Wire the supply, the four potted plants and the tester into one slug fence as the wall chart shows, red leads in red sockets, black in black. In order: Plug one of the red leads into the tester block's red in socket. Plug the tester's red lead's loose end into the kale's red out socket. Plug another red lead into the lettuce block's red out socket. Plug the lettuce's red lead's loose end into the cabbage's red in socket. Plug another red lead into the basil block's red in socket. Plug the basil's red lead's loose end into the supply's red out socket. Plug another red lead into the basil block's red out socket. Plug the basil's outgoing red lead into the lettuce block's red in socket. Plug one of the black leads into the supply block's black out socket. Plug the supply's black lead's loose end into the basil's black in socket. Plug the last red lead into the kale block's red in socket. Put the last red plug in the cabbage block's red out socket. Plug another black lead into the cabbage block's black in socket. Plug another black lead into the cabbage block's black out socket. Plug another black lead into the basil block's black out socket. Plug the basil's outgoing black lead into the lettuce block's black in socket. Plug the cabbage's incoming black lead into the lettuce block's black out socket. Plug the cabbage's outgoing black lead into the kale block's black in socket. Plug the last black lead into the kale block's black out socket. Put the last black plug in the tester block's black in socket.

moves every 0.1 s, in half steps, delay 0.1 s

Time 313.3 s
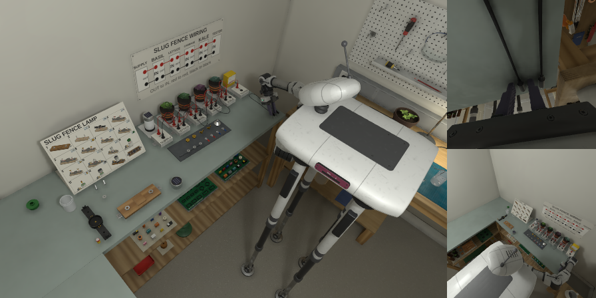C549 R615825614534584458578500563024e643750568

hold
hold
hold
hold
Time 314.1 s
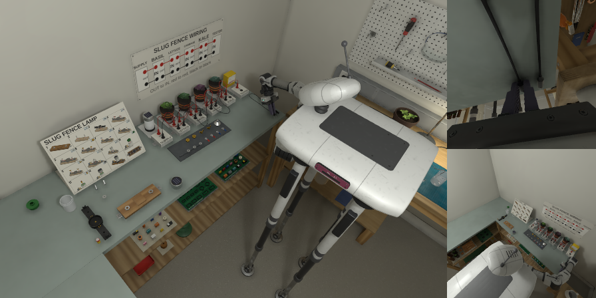C549 R615825615534584458578500563010e643749568

R500434500520498516500
R496416502527498523500
R489412505527498525500
R471418511527498525500
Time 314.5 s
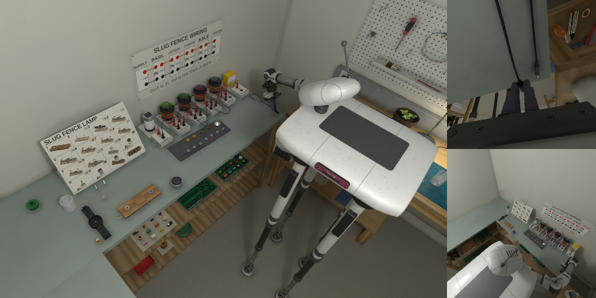C549 R615814615526592470577500564010e651740561

R452432519527498525500
R434448525529498525500e521508488
R425464530529498527500e518526498
R421476531527498527500
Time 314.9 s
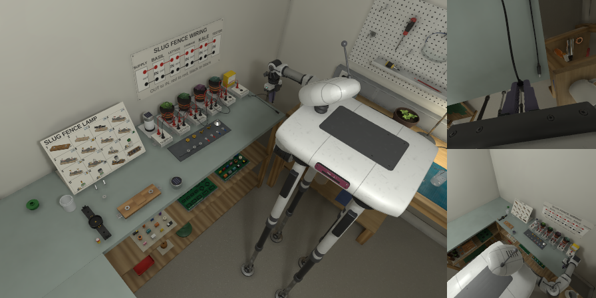C549 R605799618509599490575500566010e657735555

R419480531527498527500
R419482533529498525500
R419482533529498527500
R419480533529496527500
